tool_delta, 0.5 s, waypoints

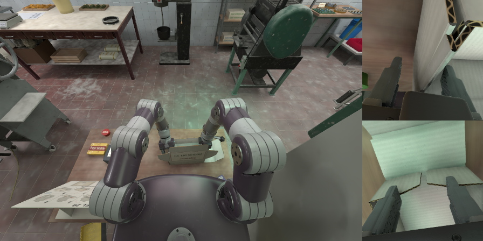R 152 827 378, 0 100 1, 7 1 -100, 63. L -75 859 322, 16 82 -54, 99 -14 8, 57. Base. Head 0 54. Camera 909, 0 81 58, 100 0 0

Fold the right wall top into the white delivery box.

R500502508499500500502 L508495516502501499493 B500500500 E499500
